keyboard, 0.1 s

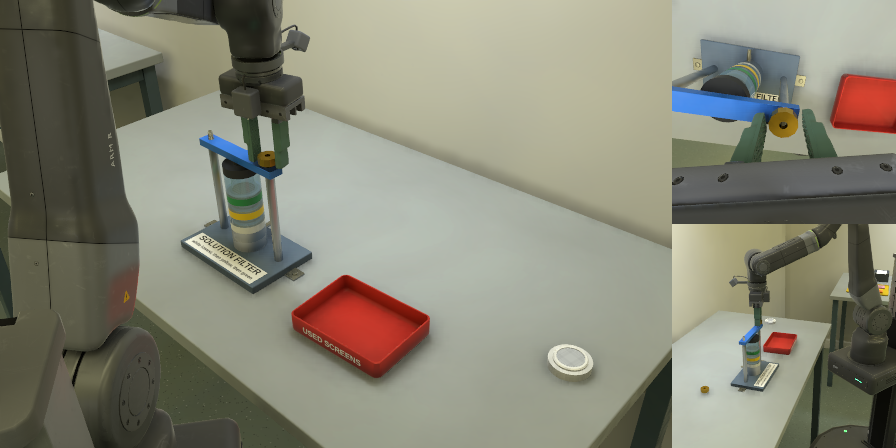R -118 469 902, 0 100 0, 86 0 -51, 37. Camera 668, -2 55 84, 100 4 0

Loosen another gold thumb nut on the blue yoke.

> f1 e11 z6
